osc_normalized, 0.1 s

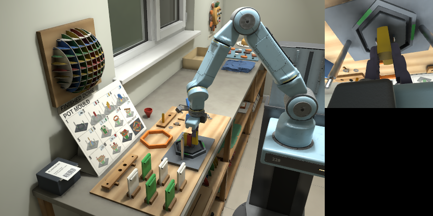R 202 -393 117, 0 0 -100, 100 -1 0, 19. Base. Camera 1232 -65 784, -80 -38 -45, -42 91 -2

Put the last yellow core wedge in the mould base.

[-0.002, -0.008, -0.006, 0.000, 0.000, 0.000, 1.00, 0.000, 0.000, 0.000]
